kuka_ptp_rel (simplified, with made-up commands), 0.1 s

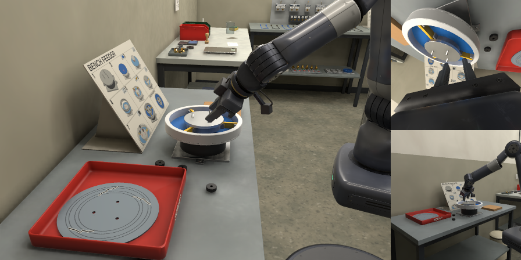R joints -43 27 91 -51 52 -125, 512 237 151, 65 -24 -73, -14 90 -42, 33. Torso joints 455. Camera 216 1001 479, 37 -83 -42, -91 -42 1

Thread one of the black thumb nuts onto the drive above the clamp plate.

PTP_REL {A1 0.21, A2 2.51, A3 -4.80, A4 4.13, A5 1.80, A6 4.84}
